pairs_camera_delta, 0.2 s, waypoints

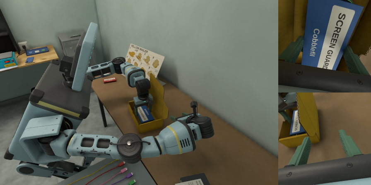R 209 127 872, -28 -8 96, 94 -22 25, 60. L 28 127 1063, 3 81 59, -94 22 -25, 82. Base. Camera 783, -3 -81 -59

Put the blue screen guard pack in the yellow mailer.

R: position x=+0 y=+1 z=+0 rotation rx=-0.2 ry=+0.1 rz=+0.3 | L: position x=+4 y=+26 z=+16 rotation rx=-0.1 ry=+0.1 rz=-0.2 grip=+17 | base forward=+0 left=+0 turn_left=+0.0
